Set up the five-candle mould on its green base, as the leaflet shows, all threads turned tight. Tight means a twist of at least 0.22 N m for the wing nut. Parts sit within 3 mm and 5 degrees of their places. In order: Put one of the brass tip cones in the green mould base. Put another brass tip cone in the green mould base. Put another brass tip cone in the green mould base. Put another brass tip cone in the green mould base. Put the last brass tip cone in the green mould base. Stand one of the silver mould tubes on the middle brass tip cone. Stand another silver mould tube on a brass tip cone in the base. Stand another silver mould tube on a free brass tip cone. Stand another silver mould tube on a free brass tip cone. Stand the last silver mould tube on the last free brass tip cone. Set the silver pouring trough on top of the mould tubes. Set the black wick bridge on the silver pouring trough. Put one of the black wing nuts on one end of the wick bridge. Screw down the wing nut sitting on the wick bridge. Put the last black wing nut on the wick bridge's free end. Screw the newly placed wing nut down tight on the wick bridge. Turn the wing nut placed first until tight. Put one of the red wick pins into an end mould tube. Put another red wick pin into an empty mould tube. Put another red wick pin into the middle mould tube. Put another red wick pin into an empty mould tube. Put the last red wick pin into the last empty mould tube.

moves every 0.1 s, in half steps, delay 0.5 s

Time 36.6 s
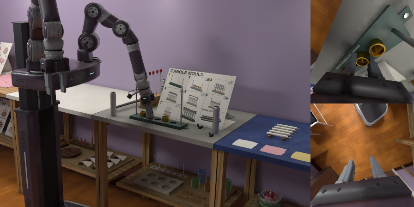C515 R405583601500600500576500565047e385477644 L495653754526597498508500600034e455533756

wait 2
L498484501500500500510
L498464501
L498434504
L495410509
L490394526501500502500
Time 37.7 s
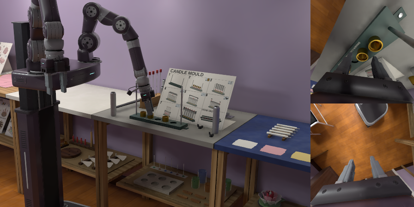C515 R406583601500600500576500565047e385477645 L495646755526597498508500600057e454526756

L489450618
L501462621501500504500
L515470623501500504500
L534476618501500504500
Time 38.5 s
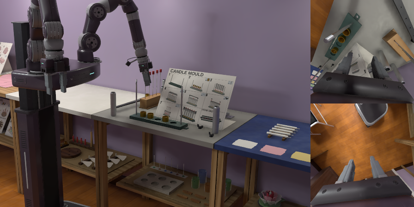C515 R405583601500600500576500565047e385477644 L492612790522598497508501600057e456492782

L602534562502500503500
L594564548502500503500
L581588535
L557604521501500502500
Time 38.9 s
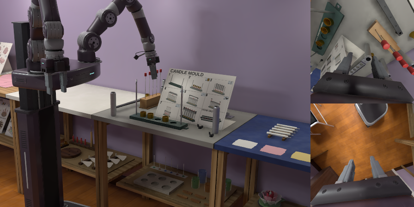C515 R406583601500600500576500565047e385477644 L504609811519598498508501600057e461498791

L536608513
L518598506
L508580501502500499500
L503554500
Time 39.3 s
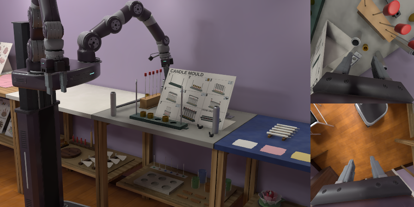C515 R406583601500600500576500565047e385477645 L524618823515599498508500600057e473518797

L500534500
L500514500
hold
hold
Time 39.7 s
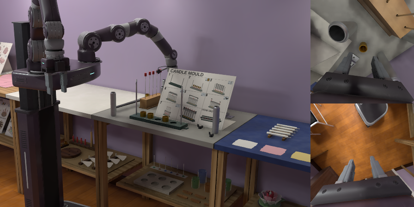C515 R406583601500600500576500565047e385477645 L531637826513599498508501600057e478535799

hold
L497510500
L497522500
L497538500
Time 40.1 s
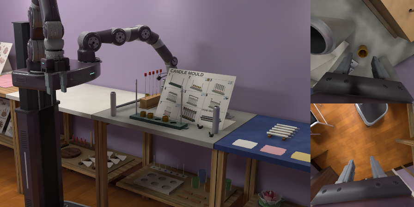C515 R406583601500600500576500565047e385477645 L532645826514599499508500600057e479543799

L497544500
L497538500
L497524500
L497510500
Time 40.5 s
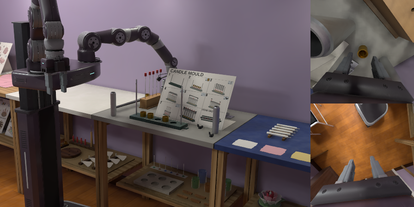C515 R406583601500600500576500565047e385477645 L532647826514599499508500600057e480544799

hold
hold
L497496500500500500460
L497498500500500500460
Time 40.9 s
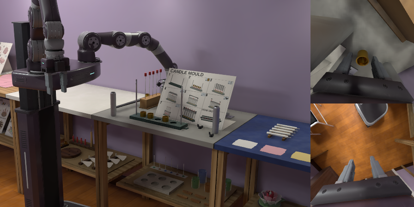C515 R406583601500600500576500565047e385477645 L532655826514599499508500600057e480553799

L497498500500500500460
L497498500500500500490
L497498500500500500490
L497498500502500499490
hold
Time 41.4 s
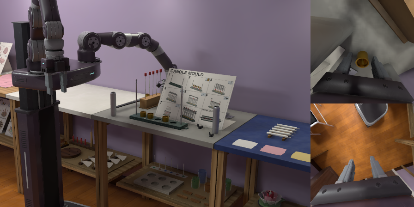C515 R406583601500600500576500565047e385477645 L532656826514599499508500600056e480553799

L497498500500500500500
hold
hold
hold
L499484498
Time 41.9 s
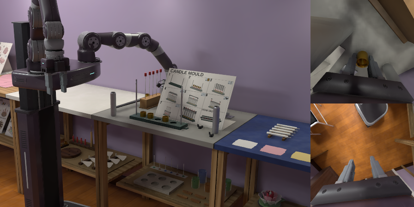C515 R406583601500600500576500565047e385477645 L532656826514599499508500600034e480553799

L497466500
L495434504504498502500
L488408507507498502500
L479386506510498503500
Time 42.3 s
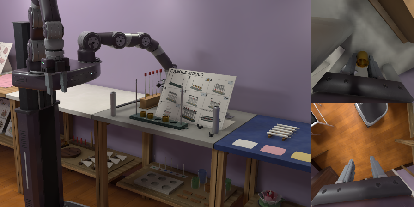C515 R406583601500600500576500565047e385477645 L532656826514599499508500600034e480553799

L468380502508496504500
L455382495507498502500
L439390484504498502500
L425414463
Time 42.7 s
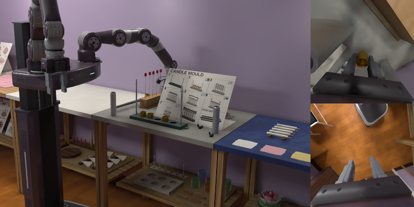C515 R406583601500600500576500565047e385477645 L531648826513599501507498600035e480547799

L417434440497498500500
L422464417493498498500
L435486398493498498500
L452504385496500498500
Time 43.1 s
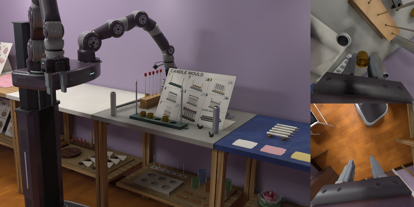C515 R406583601500600500576500565047e385477645 L523622826512599507505492600035e473517795

L469516380496502498500
L484526380
L496532381
L504540382497500502500
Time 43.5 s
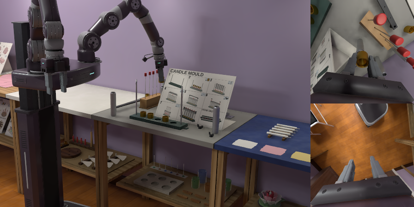C515 R405583601500600500576500565047e385477645 L507614810514599505504494600035e465500788

L512546383
L516554388500496503500
L515558394501494502500
L508570400
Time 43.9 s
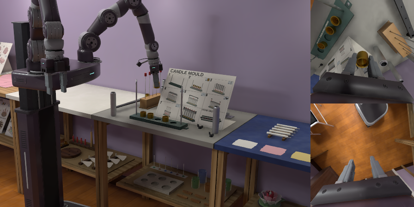C515 R406583601500600500576500565047e385477645 L503618789515599504505496600035e466498779

L499574414497502500500
L493570437493506498500
L491560456493508498500
L490542475495508497500
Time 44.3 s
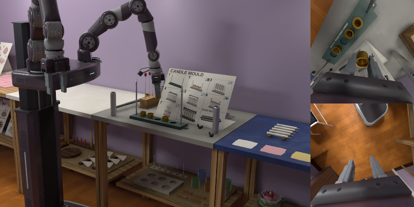C515 R406583601500600500576500565047e385477645 L506630763512599504502496600035e476508760

L494524489
L496510495499502498500
L496504498
hold
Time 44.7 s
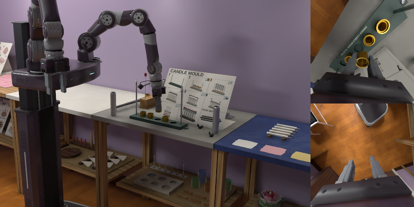C515 R406583601500600500576500565047e385477645 L506645749513599501506498600034e479521751

hold
L498498501
hold
hold
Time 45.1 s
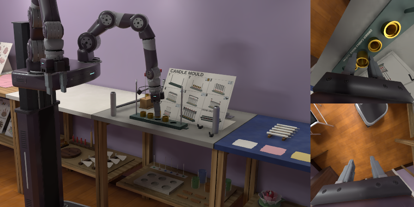C515 R405583601500600500576500565047e385477645 L505649747514599499508500600034e478525750

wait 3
L498502501
L498506501
L498510501
L500510500
L500510500
L498512501
L498512501
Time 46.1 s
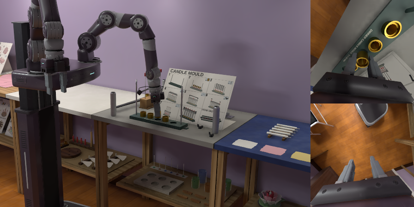C515 R406583601500600500576500565047e385477645 L505650747514599499508500600034e478526750

L498510501
hold
hold
hold
